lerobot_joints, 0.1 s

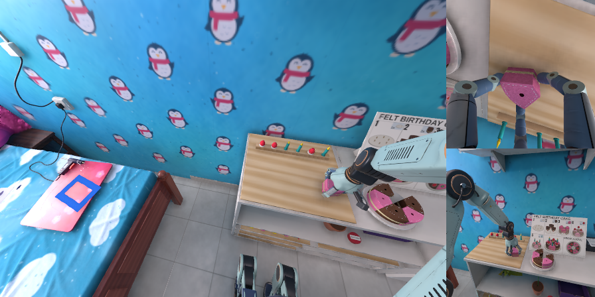R joints 19 14 119 5 22 -99, 422 -160 38, 22 -11 -97, 23 97 -6, 63, tips 0 -39 147, 35 20 146, -34 20 147. Torso joints 149. Base. Camera 58 226 615, 63 14 -77, 21 -98 0
{"j1.pos": 19.1, "j2.pos": 14.0, "j3.pos": 119.3, "j4.pos": 4.8, "j5.pos": 21.8, "j6.pos": -99.4, "grip.pos": 45, "thumb_x.pos": 0.0, "thumb_y.pos": -39.2, "thumb_z.pos": 146.7, "index_x.pos": 34.9, "index_y.pos": 19.9, "index_z.pos": 146.4, "middle_x.pos": -34.4, "middle_y.pos": 19.8, "middle_z.pos": 146.5, "t1.pos": 149.1, "forward.pos": 0.0, "left.pos": 0.0, "turn_left.pos": 0.0}

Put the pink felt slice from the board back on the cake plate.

{"j1.pos": 19.1, "j2.pos": 13.9, "j3.pos": 119.3, "j4.pos": 4.8, "j5.pos": 21.8, "j6.pos": -99.4, "grip.pos": 40, "thumb_x.pos": 0.0, "thumb_y.pos": -36.8, "thumb_z.pos": 146.7, "index_x.pos": 32.2, "index_y.pos": 18.6, "index_z.pos": 146.4, "middle_x.pos": -30.5, "middle_y.pos": 17.4, "middle_z.pos": 146.5, "t1.pos": 149.1, "forward.pos": 0.0, "left.pos": 0.2, "turn_left.pos": 0.0}
